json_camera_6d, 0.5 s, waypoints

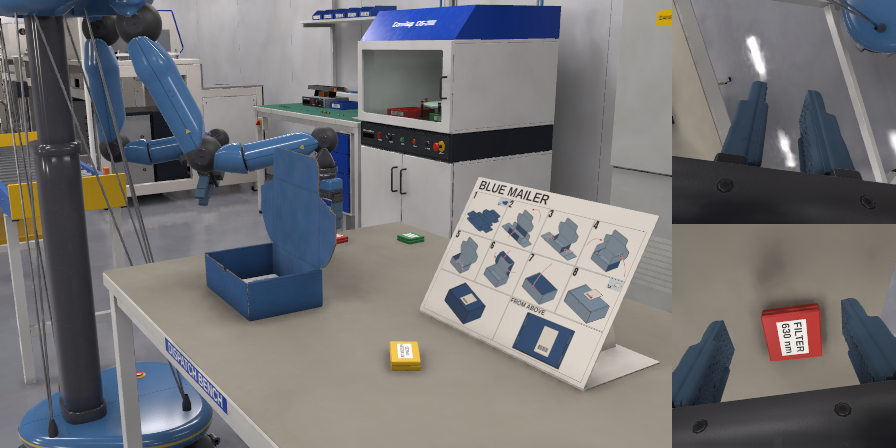R -29 -6 1989, 1 97 24, -66 -18 73, 83. L -408 -78 2218, -13 85 -51, 11 52 85, 27. Base. Camera 1342, -1 -97 -24
{"right": {"position": [-0.029, -0.006, 1.989], "rotation": [-0.754, 0.167, -0.635, -0.657, -0.176, 0.733], "gripper": 0.083}, "left": {"position": [-0.408, -0.078, 2.218], "rotation": [-0.985, -0.052, 0.164, 0.113, 0.521, 0.846], "gripper": 0.027}, "base": [0.000, 0.000, 0.000]}

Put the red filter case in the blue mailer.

{"right": {"position": [-0.014, 0.035, 2.018], "rotation": [-0.782, 0.160, -0.603, -0.624, -0.182, 0.760], "gripper": 0.083}, "left": {"position": [-0.408, -0.079, 2.218], "rotation": [-0.985, -0.052, 0.164, 0.113, 0.521, 0.846], "gripper": 0.027}, "base": [0.000, 0.000, 0.000]}
